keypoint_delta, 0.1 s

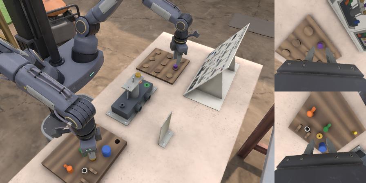R -159 717 370, 0 100 0, -27 -1 96, 40. L 223 735 915, 0 100 0, 21 0 -98, 37. Base. Camera 806, 1 73 68, 100 -1 0

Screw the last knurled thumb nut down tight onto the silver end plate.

R497509496503501499500501498 L500500500 B500500500
